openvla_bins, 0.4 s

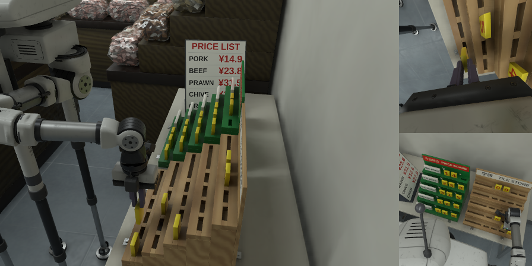R -170 192 852, -3 85 53, 99 8 -8, 11. Base. Camera 783, 3 -84 -54

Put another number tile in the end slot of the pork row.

128 121 124 128 128 128 0 128 128 128
